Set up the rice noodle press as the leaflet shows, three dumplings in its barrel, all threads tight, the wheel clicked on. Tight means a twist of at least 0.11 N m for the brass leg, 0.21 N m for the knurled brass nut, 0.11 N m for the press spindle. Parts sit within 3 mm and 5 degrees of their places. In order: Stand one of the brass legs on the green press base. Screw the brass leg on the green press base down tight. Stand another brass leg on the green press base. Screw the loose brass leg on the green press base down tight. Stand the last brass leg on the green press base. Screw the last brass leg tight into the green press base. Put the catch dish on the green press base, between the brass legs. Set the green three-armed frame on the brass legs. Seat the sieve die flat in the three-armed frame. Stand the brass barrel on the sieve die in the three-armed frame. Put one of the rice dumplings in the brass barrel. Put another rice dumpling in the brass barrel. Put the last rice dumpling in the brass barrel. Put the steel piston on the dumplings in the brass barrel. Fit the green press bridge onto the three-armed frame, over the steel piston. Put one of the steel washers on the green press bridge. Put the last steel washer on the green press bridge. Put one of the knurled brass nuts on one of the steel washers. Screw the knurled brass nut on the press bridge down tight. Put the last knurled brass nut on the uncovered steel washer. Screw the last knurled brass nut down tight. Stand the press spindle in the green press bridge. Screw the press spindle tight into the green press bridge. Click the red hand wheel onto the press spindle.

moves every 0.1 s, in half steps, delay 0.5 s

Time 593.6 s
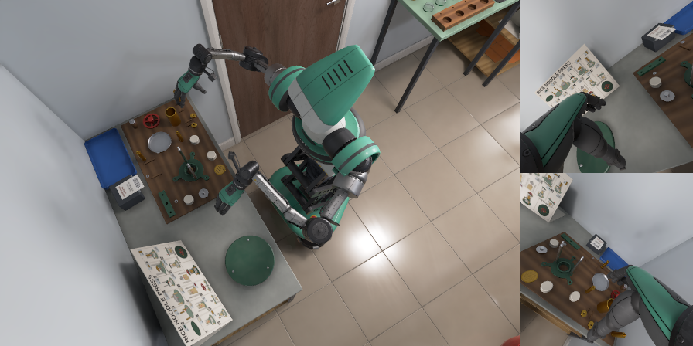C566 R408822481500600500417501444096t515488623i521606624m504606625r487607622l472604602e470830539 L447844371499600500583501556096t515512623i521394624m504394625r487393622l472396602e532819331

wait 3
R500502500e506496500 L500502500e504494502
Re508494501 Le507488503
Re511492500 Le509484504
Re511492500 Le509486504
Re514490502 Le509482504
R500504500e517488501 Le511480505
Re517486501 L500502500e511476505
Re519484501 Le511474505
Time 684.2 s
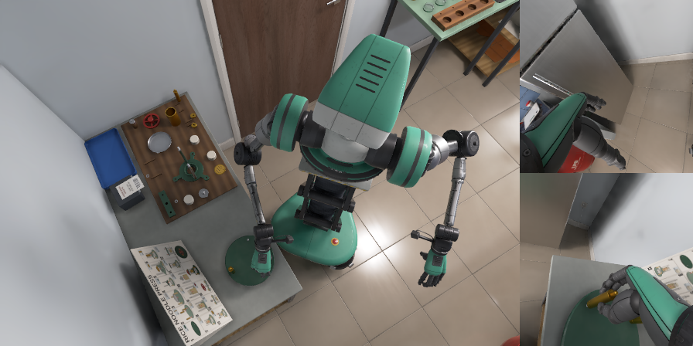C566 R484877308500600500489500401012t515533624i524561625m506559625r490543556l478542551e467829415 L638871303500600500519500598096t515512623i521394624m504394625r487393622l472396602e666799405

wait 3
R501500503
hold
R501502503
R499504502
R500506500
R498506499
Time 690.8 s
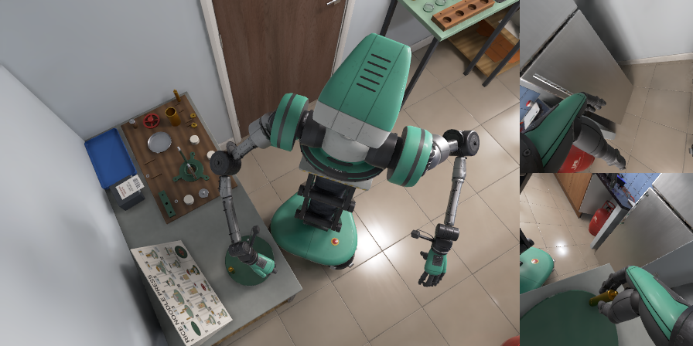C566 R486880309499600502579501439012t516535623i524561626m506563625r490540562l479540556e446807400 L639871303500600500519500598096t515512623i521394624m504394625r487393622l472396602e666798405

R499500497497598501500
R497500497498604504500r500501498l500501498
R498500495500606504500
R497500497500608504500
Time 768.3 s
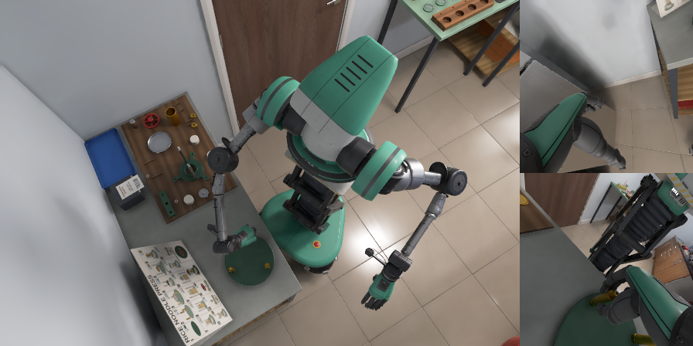C566 R463879339500600500571500570019t515532624i524565625m506567626r490540566l479539560e447800395 L585871283500600500552500585096t515512623i521394624m504394625r487393622l472396602e646799369

R496500498496610500500t501510496i499493498r500500497
R496498498496608500500t501509497m500493498r500500497l500500497
R496498498498602499500i498492498r500500497
R495498496497598501500r500500497l500500498e484484569
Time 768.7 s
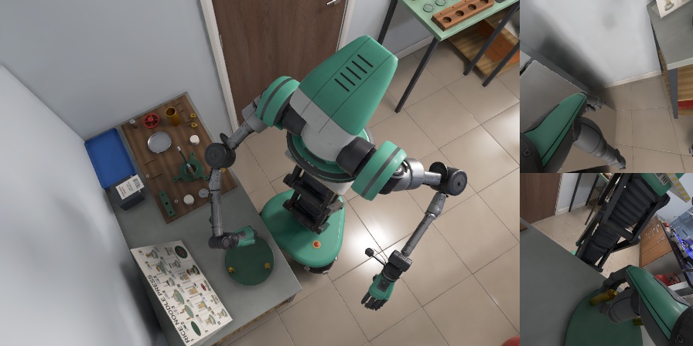C566 R463879339499600501595501531014t515536623i524564625m506566625r490540565l479539558e440801407 L585871283500600500552500585096t515512623i521394624m504394625r487393622l472396602e646798369

R495498496496590500500t499509497r500501497l500501498
R495498496496580500500e500500548
R497498497497574501500
R498498495497576501500m500497498r500501498l500501499
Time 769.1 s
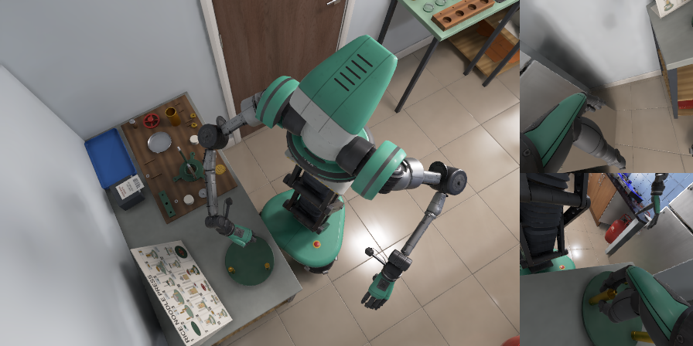C566 R463879340499600501588501453012t516538623i525565625m506565625r490540561l479539555e434801428 L585871283500600500552500585096t515512623i521394624m504394625r487393622l472396602e646799369

R498500495497580501500
R497500497499586502500
R497500497498596504500t499512496i499495499m500498500r499501499l500501499
R496500494498606504500
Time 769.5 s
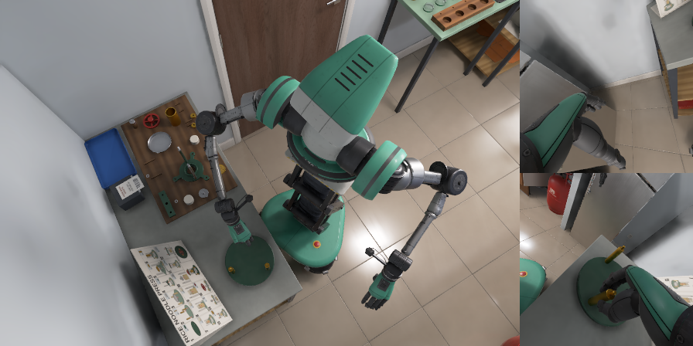C566 R463880340500600501542501409012t517536623i524564625m506563625r490540558l479540553e434801438 L585871283500600500552500585096t515512623i521394624m504394625r487393622l472396602e646798369

R496500494500610504500e567570463
R493500495500610504500
R493500495500610504500
R493500497500610504500e578548422
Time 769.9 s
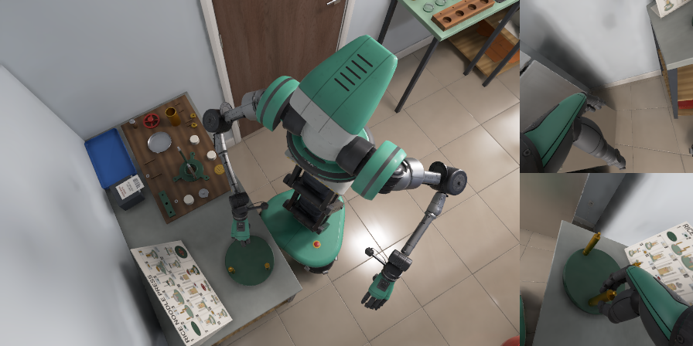C566 R463879340501600501481501402013t516535624i524563625m506563624r490541557l478541552e442813443 L585871283500600500552500585096t515512623i521394624m504394625r487393622l472396602e646798369

R493500497500610504500t502513496i499497499r500501500e577534415
R494500500502596505500e569520423
R496500500503556503500
Rt504515495
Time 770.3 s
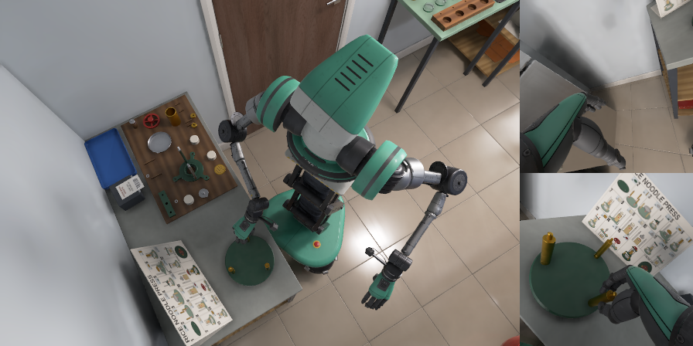C566 R463879340501600500416501446013t514534624i524562625m506563625r490542556l478542551e458827433 L585871283500600500552500585096t515512623i521394624m504394625r487393622l472396602e646798369

hold
Rt504514496
R493500501t502509497i500498499m500498499
Rt500502500i500499500m500499500
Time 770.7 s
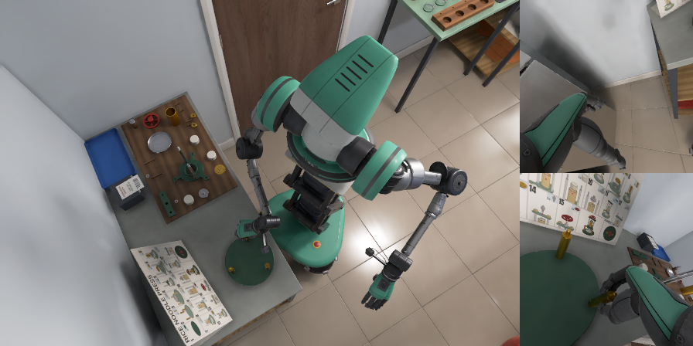C566 R463879339500600500401500516013t513534624i523562625m506563625r490543556l478542551e471831419 L585871283500600500552500585096t515512623i521394624m504394625r487393622l472396602e646798369

R493500501500484500500t499499500i500501500m500501500
R493500501500442500500t500499500i500502500m500502500
R495500502502406501500t500499499i500503500m500503500
R497500503503392499500t500500499i500503500m500503500e418464577
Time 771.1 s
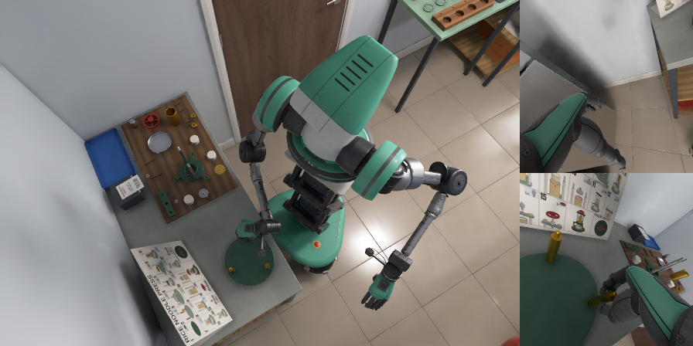C566 R463879339500600500402500519013t514534624i523562625m506563625r490543556l478542551e471832419 L585871283500600500552500585096t515512623i521394624m504394625r487393622l472396602e646798369

R498500504501390498500i500501500
R498500504501390498500
R499498502499390497500e426432554
R497498501499390497500
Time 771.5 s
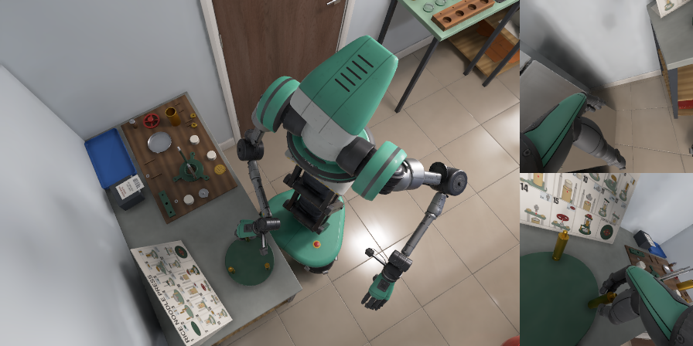C566 R463879339500600500400500490019t513530624i524563625m506564625r490543556l478542551e464830427 L585871283500600500552500585096t515512623i521394624m504394625r487393622l472396602e646798369

R497498501499394497500
R496496500499404497500t501499500i500501500r500499502l500499502
R494496500499414497500t501498500r500497503l501498503e452432476
R494496498499422497500r500498506l501498505
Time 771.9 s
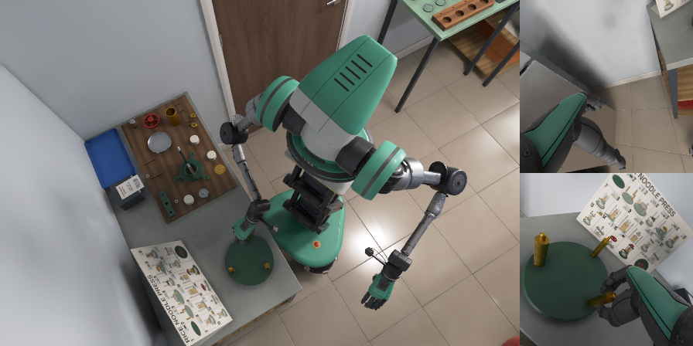C566 R463879339499600501439500421021t513529624i524565625m506566625r490543556l478542551e447818441 L585871283500600500552500585096t515512623i521394624m504394625r487393622l472396602e646798369

R493496497498426499500r500500504l500499503
R494498498500428500500r500500503l500500503
R496500498500422500500r500500502l500500502
R500500500501412498500i500499500r500500502
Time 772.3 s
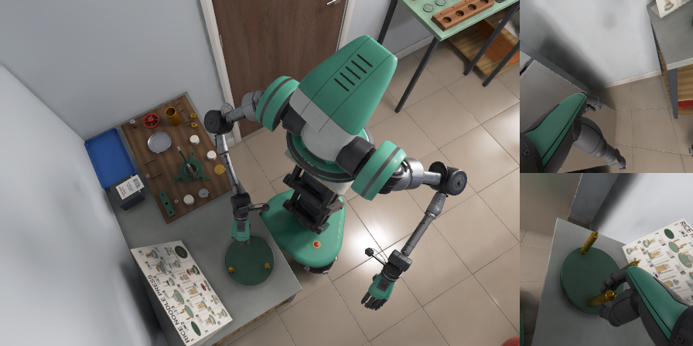C566 R463880340499600501510501401021t513530624i524565625m506566625r490542557l478541552e436804440 L585871283500600500552500585096t515512623i521394624m504394625r487393622l472396602e646798369

R502498501501404498500t501499501i500498500r500500502l501500501
R502498501503398499500
R501498498503392499500i500497500e526502400
R501498498502390501500i499497500
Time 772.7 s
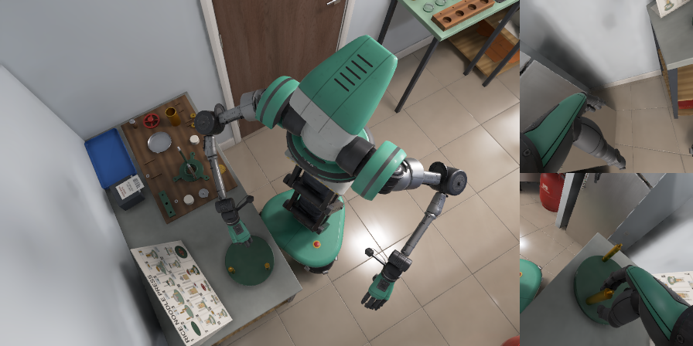C566 R462879339499600501562501422024t514528624i524567625m506566625r490541562l478540556e432798431 L585871283500600500552500585096t515512623i521394624m504394625r487393622l472396602e646798369

R498500499502390501500i499497500
R498500499502390501500e546486404
R500498500502404501500t500504500r500500502l500500502
R498496499503446503500t500505500
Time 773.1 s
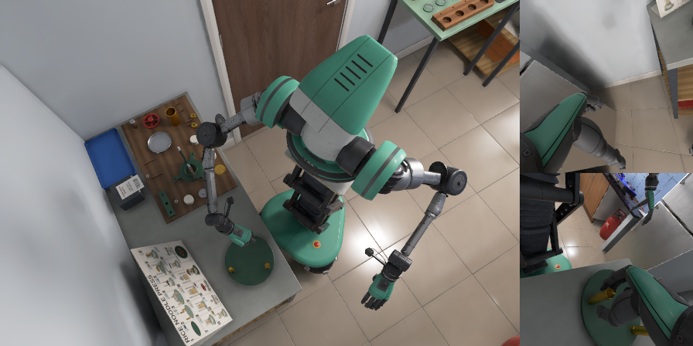C566 R463879340500600500599500483025t515527624i524568626m506567625r490540564l479540558e437800415 L585871283500600500552500585096t515512623i521394624m504394625r487393622l472396602e646798369

R497498501503486503500t500505500
R497500501501504503500t500505500
R497502501500520500500t500505500i501500500
R500502500500560500500t500503499i500497499m500498499
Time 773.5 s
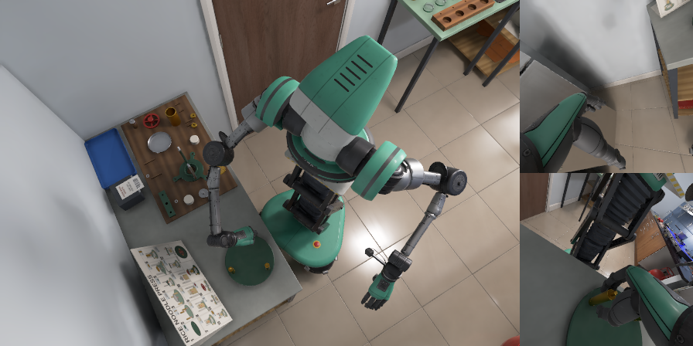C566 R463879339501600499580500560024t515527624i523566626m506567625r490540564l479540558e445798396 L585871283500600500552500585096t515512623i521394624m504394625r487393622l472396602e646798369

R500500500500594500500t501508497i500494498m500495498r500500497l500500498e459508572
R497500501497606501500t502514494i499490497m499492497
R497500501497608501500t502516494i498490497m499491497r500500497l501500497
R496498498498610499500i498489497m499491497r500500497e467500601
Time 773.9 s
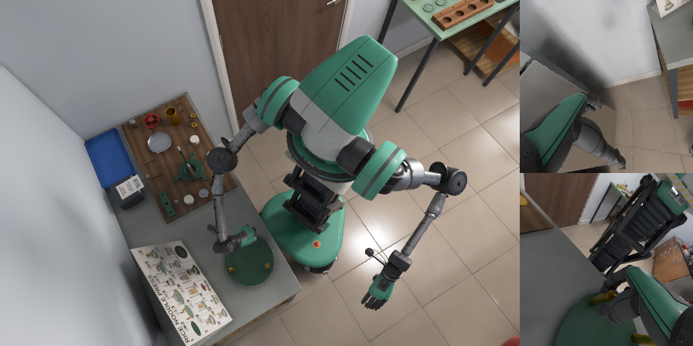C566 R463879339500600500573500568018t515533625i523565626m506567625r490540566l479539560e445798396 L585871283500600500552500585096t515512623i521394624m504394625r487393622l472396602e646798369

R497498497496608498500t501513495m500491497r500500497l501501498
R495498496496600500500r500500497l500500498
R495498496497594501500m500493498r500500497l500500498
R496498494497586501500l500500498
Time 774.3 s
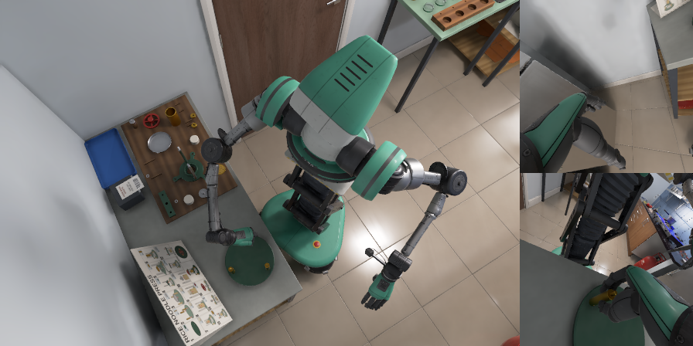C566 R463880340499600501600501508012t515538623i525564625m506566624r490540564l478540558e437800413 L585871283500600500552500585096t515512623i521394624m504394625r487393622l472396602e646798369

R496498494496578500500m500494498r500501497l500501498e504510547
R496498494496576500500
R496498494497578501500t499515494l500501498
R496498494499580502500
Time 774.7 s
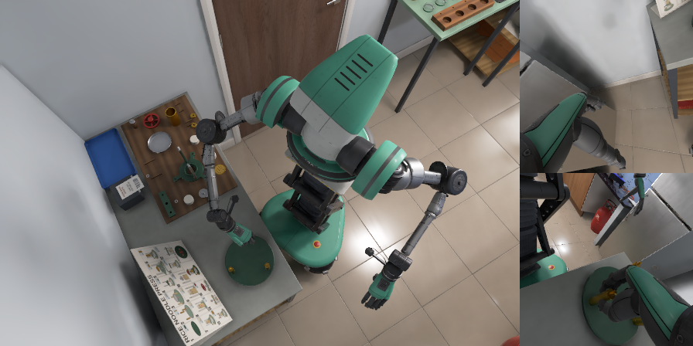C566 R463880340500600502577501436011t517538623i525564625m506564624r490540561l479540555e433799431 L585871283500600500552500585096t515512623i521394624m504394625r487393622l472396602e646798369

R496500494499586502500t499516494m500496498r500501499l500501498
R496500494498598504500
R496500494498606504500
R493500495500610504500i498492498r499501499
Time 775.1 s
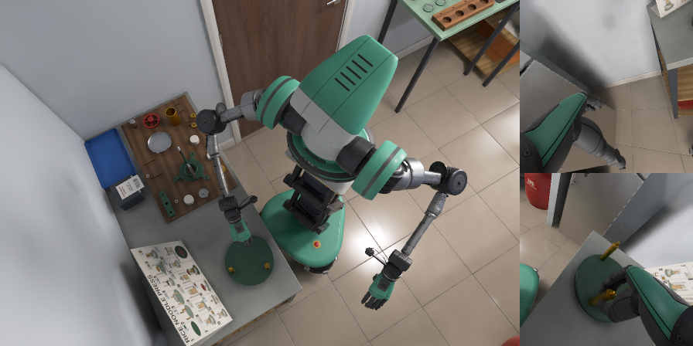C566 R464880340501600501528501404011t517536623i525562625m506563624r490541558l478541553e435803440 L585871283500600500552500585096t515512623i521394624m504394625r487393622l472396602e646798369

R492500494500610504500e572564446
R492500494500610506500e574554431
R491500496500610504500e578546422
R490498498500610504500e579536418
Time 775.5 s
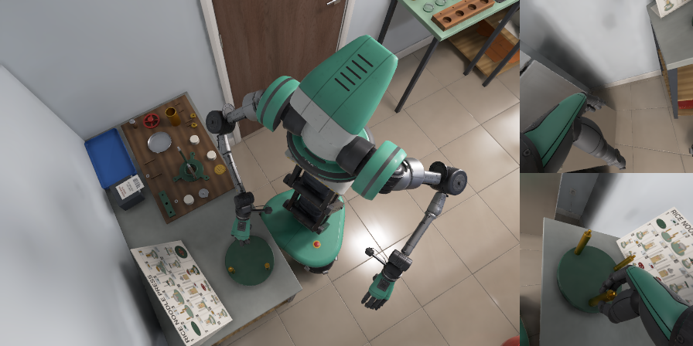C566 R464879340501600501460501408011t515536623i525561625m506563624r490542557l478542551e446817441 L585871283500600500552500585096t515512623i521394624m504394625r487393622l472396602e646798369

R491498501502594505500t506517494i498495498e567522428
R495498502503552503500
Rt510519493m500497499
hold
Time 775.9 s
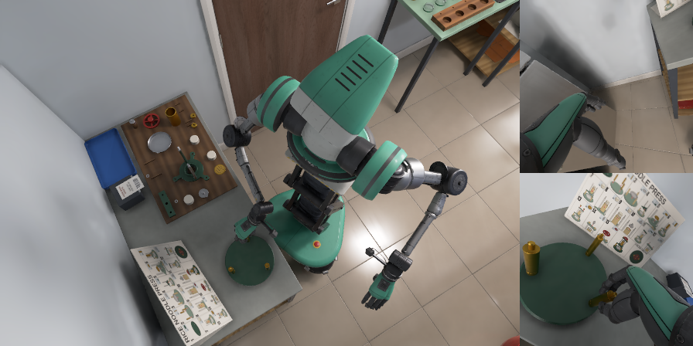C566 R464879339501600499406501466012t512535624i524559625m506563624r490543556l478542551e462829428 L585871283500600500552500585096t515512623i521394624m504394625r487393622l472396602e646798369

hold
R493500501499482502500t511522492i498492497m500495499
R494500500500466500500t508520493
R494498500500472500500t502507498i499497499m500499500
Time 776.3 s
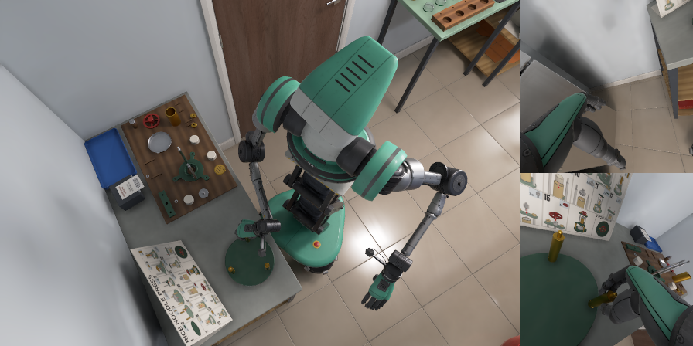C566 R463879339501600500402501518011t509535623i524559625m506563624r490543556l478542551e471832419 L585871283500600500552500585096t515512623i521394624m504394625r487393622l472396602e646799369

R492500499500486500500t498500500i501500500m500502500
Rt498499500i500501500m500503500
R496500500500488500500t499499499i500502500m500503500
R496500500500452500500t500500499i500503500m500503500
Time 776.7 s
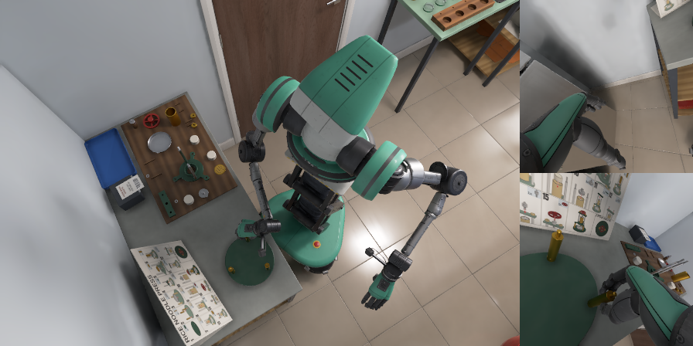C566 R463879340500600500400500509011t511535623i524561625m506561624r490543556l478542551e469831422 L585871283500600500552500585096t515512623i521394624m504394625r487393622l472396602e646799369

R497500501500412500500t500500499i500503500e433468561
R497500501500394500500m500499500
R497500501501390498500m500498500
R499500502501388498500t500502499e424434557
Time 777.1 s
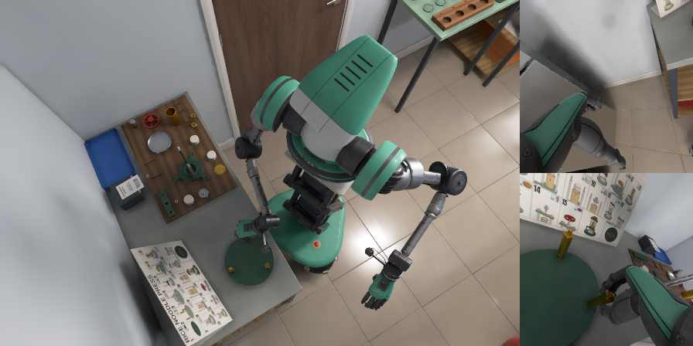C566 R463879339501600500400501499016t510531624i524562625m506563624r490543556l478542551e467831424 L585871283500600500552500585096t515512623i521394624m504394625r487393622l472396602e646799369

R499498502499396497500t505502501i500498500m500501502r500498510l501497509
R500496500497438497500t505503501i500496500m500498501
Ri500496500
R502498501498498499500t502499500i500496500m500495500
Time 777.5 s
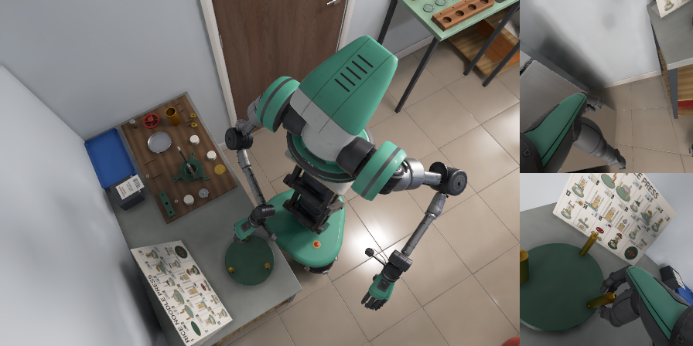C566 R462880339500600501420500439020t510530623i524565625m506564624r490543556l478542551e452822437 L585871283500600500552500585096t515512623i521394624m504394625r487393622l472396602e646798369

R500500500500502500500i499500500m501496500
R500500500500504500500m501496500
R500500500500504500500i500501500m500496500
R500500500500504500500m500496500
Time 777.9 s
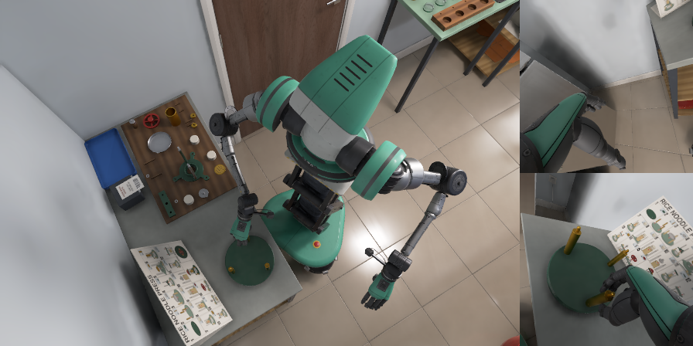C566 R462880339500600500467500405017t513531624i524563625m506563625r490540565l479539559e443813443 L585871283500600500552500585096t515512623i521394624m504394625r487393622l472396602e646798369

R500500500500504500500t501504499i500498499m500499499
R502500501500510500500t501511497i499494498m500496497r500500498l500501498
R502500501500518500500t502514496i499493498m499495497r500500497l501500497
R503498499500522500500t502516496i499492498m499493497
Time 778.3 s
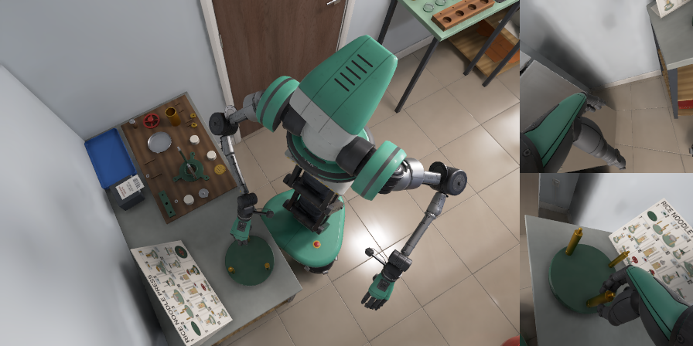C566 R462880339500600500466500406016t515530624i523563625m507558625r490541566l479539560e444814443 L585871283500600500552500585096t515512623i521394624m504394625r487393622l472396602e646798369

R501498498500524500500t503517494i498491497m499493497r500500497l501501497
R501498498500524500500t504520493i498489496m500492496r500500497l501500497
R501500498499522502500t505523491i498488495m500491495
R501500498499522502500t506525490i498486495m500490495r500501497l500500498e510512487
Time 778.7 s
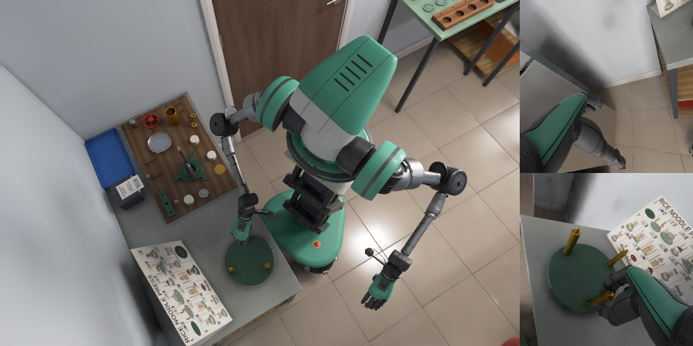C566 R462880340500600500460500408012t515532623i524562625m507557624r490541565l478539559e445815442 L585871283500600500552500585096t515512623i521394624m504394625r487393622l472396602e646798369

R502498496500522500500t506527489l500500498
R502498496500514500500r500501497
Rt508527489r500501497l500501498
hold
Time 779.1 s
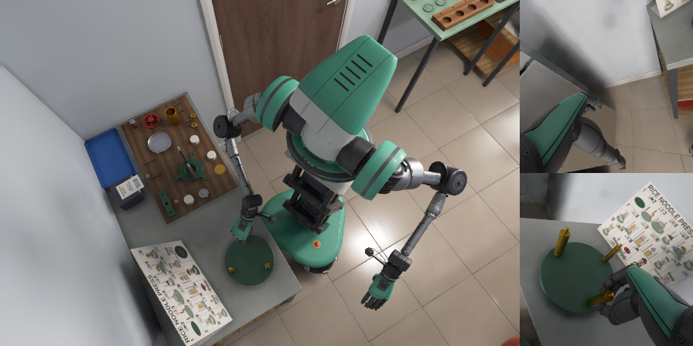C566 R462880340500600500444500417010t513533623i524561625m506555624r490541561l479540555e448819441 L585871283500600500552500585096t515512623i521394624m504394625r487393622l472396602e646798369

hold
R502500496500508500500
R502500496500516500500t509527488m498489494r500501499l500501499
R503500497500520500500
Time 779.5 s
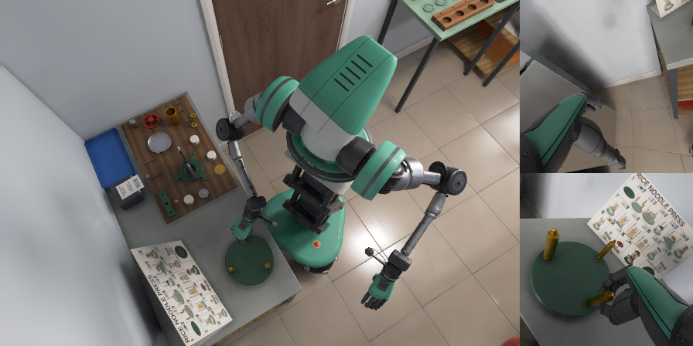C566 R462880340500600500434500424009t512534623i525560625m507555624r490541558l479539553e449820439 L585871283500600500552500585096t515512623i521394624m504394625r487393622l472396602e646799369

R502498496500520500500
R502498494500520500500t511526489i496485494m500495498
R500498494500522500500
R500498494500522500500i496484493m501498499
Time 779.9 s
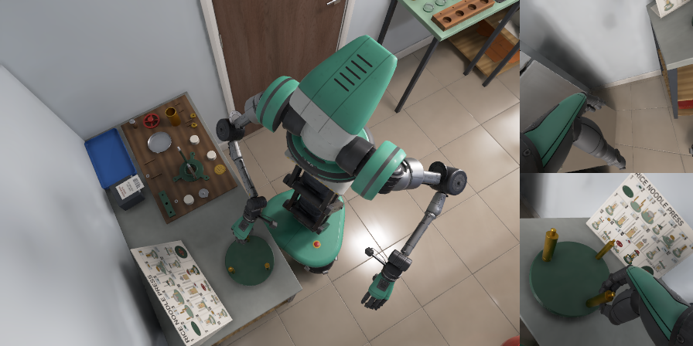C566 R462880340499600500431500427009t512534623i525560625m507555624r490542556l478541551e451821439 L585871283500600500552500585096t515512623i521394624m504394625r487393622l472396602e646799369

R502498494500520500500
R502498494500520500500
R503498493500518500500t513525489
R503498493500512500500
